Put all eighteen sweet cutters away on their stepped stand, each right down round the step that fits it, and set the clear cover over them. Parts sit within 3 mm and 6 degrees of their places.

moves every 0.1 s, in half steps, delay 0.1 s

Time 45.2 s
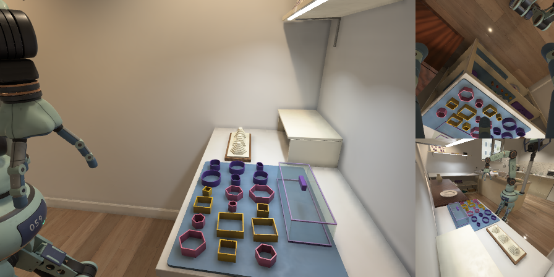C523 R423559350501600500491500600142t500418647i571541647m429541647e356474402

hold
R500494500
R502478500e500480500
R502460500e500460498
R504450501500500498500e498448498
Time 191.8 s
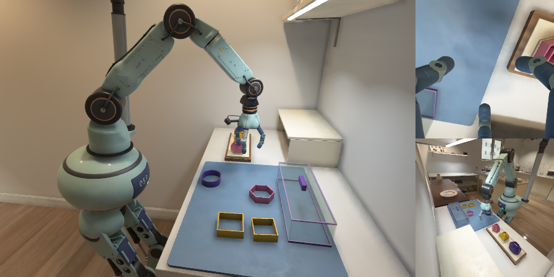C523 R544605473500600501538499593085t500450646i543525647m456525647e479485461

R494504391498488500500
R494504391498488500500
R496504394500488500500
R496504392500488500500
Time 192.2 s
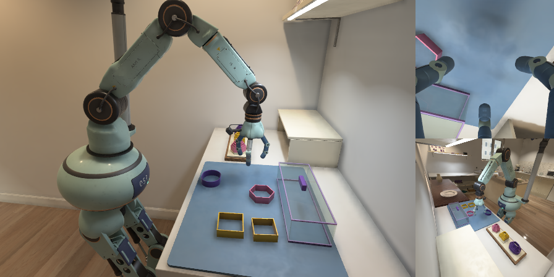C523 R543606450500600501529499596085t500450646i543525647m456525647e479484450

R496506394498488500500
R496506394498488500500
R496504394498488500500
R496504392498488500500
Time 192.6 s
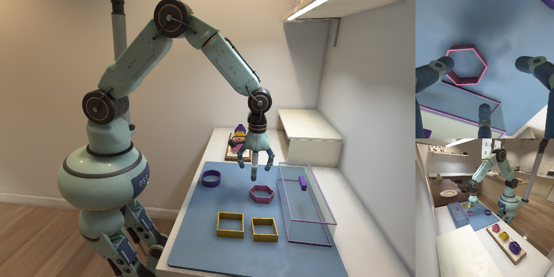C523 R542607426500600501520499598085t500450646i543525647m456525647e479486440

R494504391498490500500
R494504391500490500500
R496504394500490500500
R496508394498492500500
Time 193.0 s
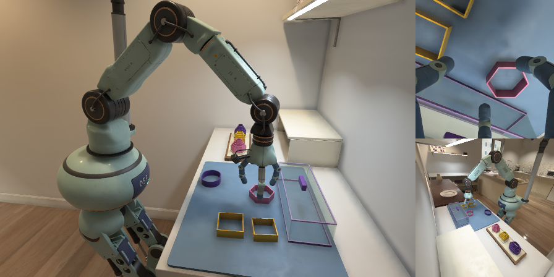C523 R542607405500600501513499599085t500450646i543525647m456525647e479489431

R496512402498492500500
R496520414498494500500
R497524437498496500500
R498528461
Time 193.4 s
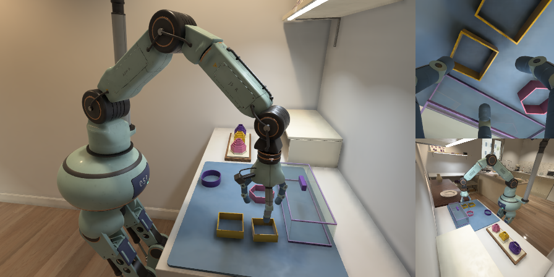C523 R541611384500600500507500600085t500450646i543525647m456525647e481497419

R501522484
hold
hold
hold
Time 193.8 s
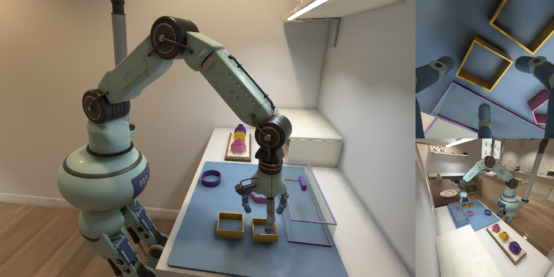C523 R541614382500600500507500600085t500450646i543525647m456525647e482499417

hold
R500514500
R500528500
R500538500
R500540500500498500500
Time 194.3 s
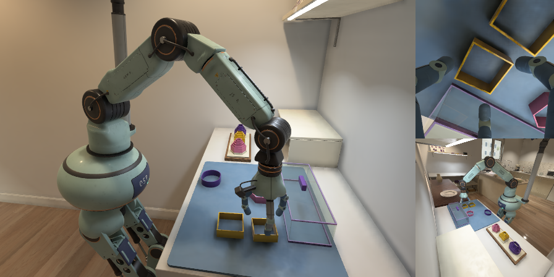C523 R541618382500600500507500600085t500450646i543525647m456525647e483502416

R500532500
R502522500
R502510500
hold
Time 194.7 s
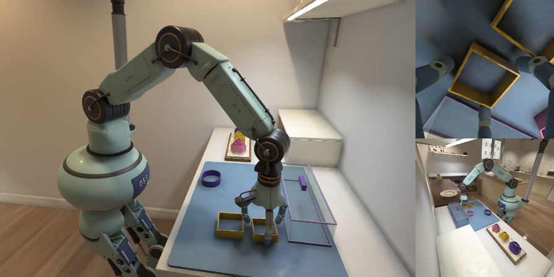C523 R541624382500600500506500600085t500450646i543525647m456525647e485505415

hold
Rt500505500i496497500m504498500
hold
Rt500505500i496497500m504498500
Rt500505500i496498500m504497500
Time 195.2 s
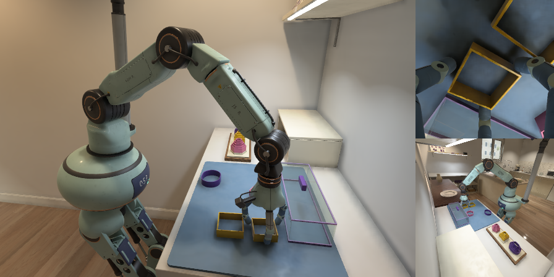C523 R541624382500600500506500600077t500454646i541523647m459524647e485505415

Ri496498500m504497500
Rt500502500m504498500
Rt500505499i492496498m508496498
Rt500508499i488494498m512494498
R500498500i489494498
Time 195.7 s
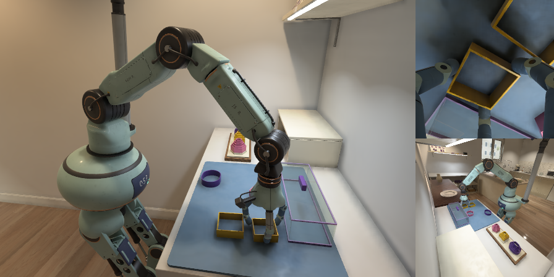C523 R541624382500600500506500600073t500457646i539522646m461522647e485505415

R500480500m511495498
R499458504
R500436524
R500428549500502500500
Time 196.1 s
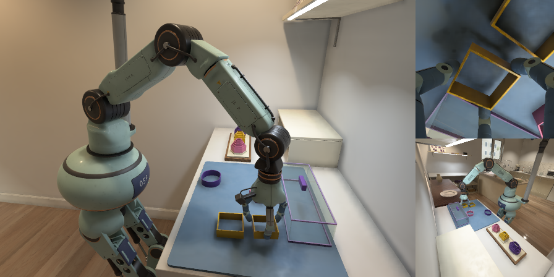C523 R541618383500600500506500600072t500458647i539521646m461522646e482499418

R503442578
R504466598
R504482606502502500500
R504488610
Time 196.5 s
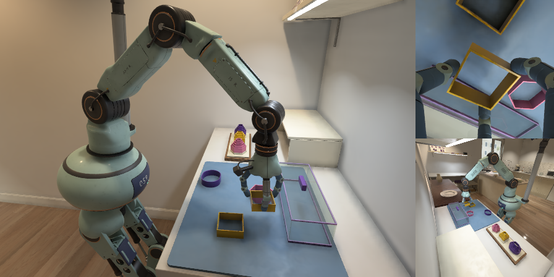C523 R542608400501600499507501600072t500458647i539521646m461522646e479489429

R502492610
R502492608500502502500
R504490610
R504490608502502500500
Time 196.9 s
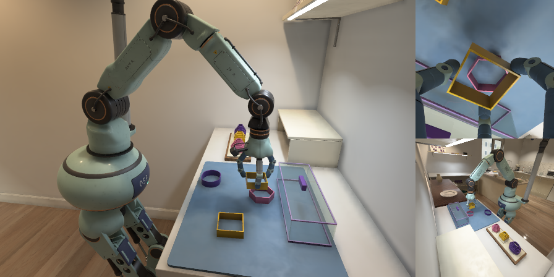C523 R542606425500600499509501600072t500458647i539521646m461522646e478485441

R502490606
R502492608502502500500
R504492610502504500500
R504492608
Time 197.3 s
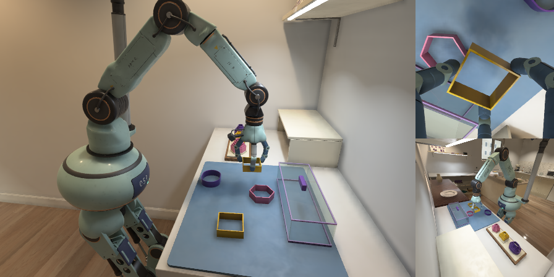C523 R542604449500600500511500599072t500458647i539521646m461522646e477483452

R504490608500502500500
R504490608500502500500
R502492610502502500500
R502492610502502500500
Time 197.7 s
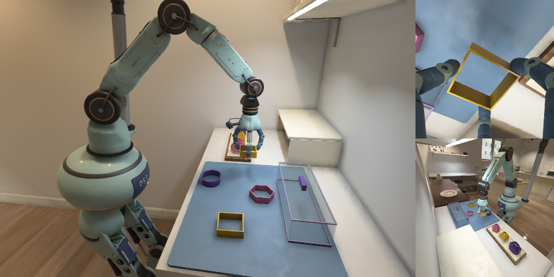C523 R542602472500600499513501599072t500458647i539521646m461522646e477483462

R504490610502504500500
R504492608
R504492608502502498500
R504492610i489496498
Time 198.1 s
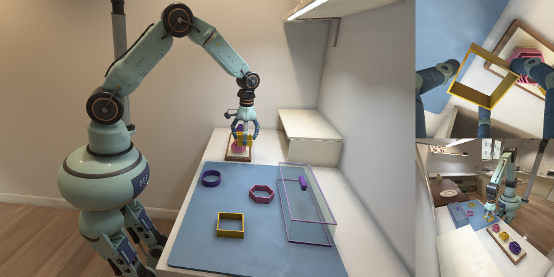C523 R543600496500600500515500599072t500458647i539521646m461522646e477486473

R504492610500502500500
R504492610
R504498608502502500500
R503506604
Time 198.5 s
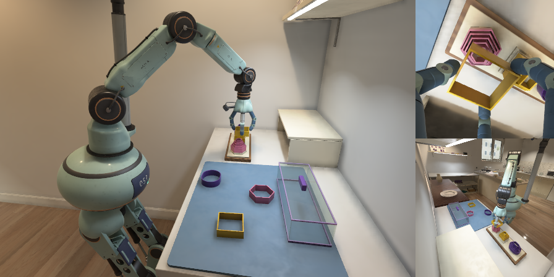C523 R543598520500600500516500599072t500458647i538522646m461522646e478492485

R502528582
R501548551500502498500
R500550524
R501538506
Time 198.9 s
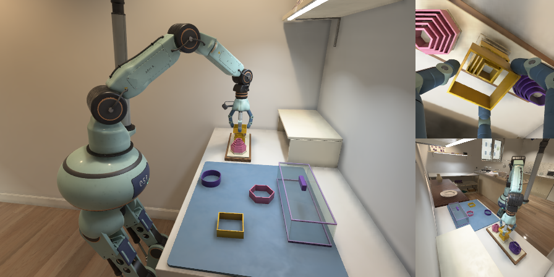C523 R543605536500600500518500598072t500458647i538522646m461522646e481500493

R500520500
hold
hold
hold
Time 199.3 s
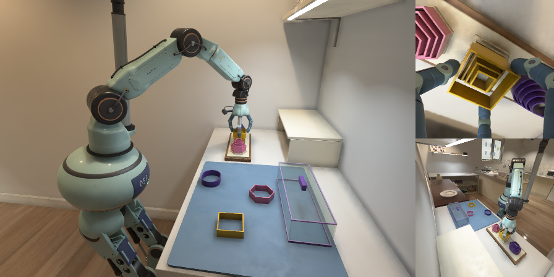C523 R543609536501600500518500598072t500458647i538522646m461522646e482501493

R500502498500498502500
R500504500
R502516500500498502500
R502526500
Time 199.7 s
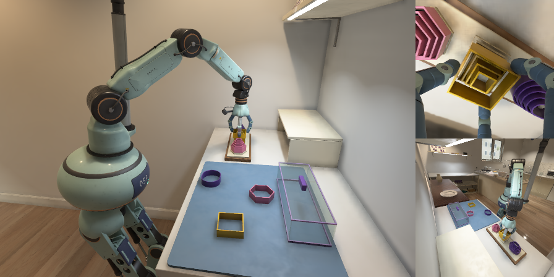C523 R543610536500600500517500599072t500458647i538522646m461522646e482502494

R500532500
R500534500
R500528500
R500518500
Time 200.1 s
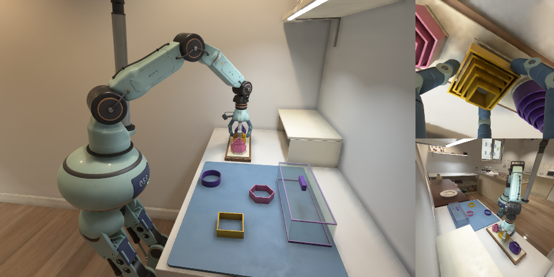C523 R543617536499600500516500599072t500458647i538522646m461522646e484506495

R498510500
hold
R500500500
hold
Rt500505499i492496499m509497499
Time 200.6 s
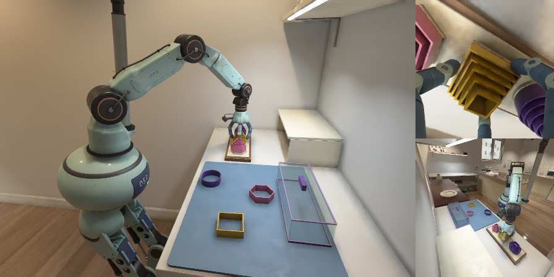C523 R543618536499600500516500599074t500457647i539523647m460523647e484507495

Rt500502500i497499500m503499500
Rt500499500i501501500m499500500
Rt500497500i503502500m497501500
Rt500495500i504502500m496502500
Rt500493500i505503500m495503500
Ri502502500m498502500
Rt500497500i501501500
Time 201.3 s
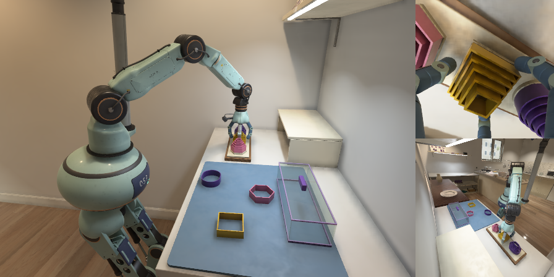C523 R543618536499600500516500599085t500450647i544525647m456525647e484507495

R500496500
R500478500
R501456496
R500434478
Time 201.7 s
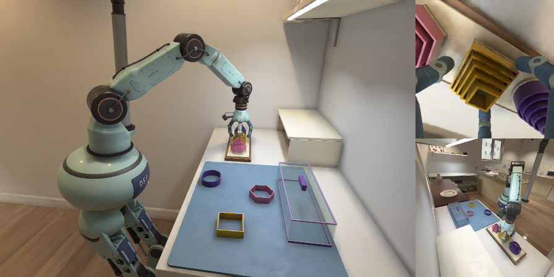C523 R543614536499600500516500599085t500450647i544525647m456525647e483504494

R501426456
R503446425
R504476403
R504496393
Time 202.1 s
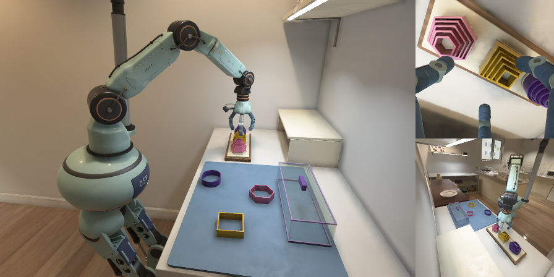C523 R544602521500600500516500599085t500450647i544525647m456525647e480493484

R504504391
R504506391500500500500
R503508389
R503508389
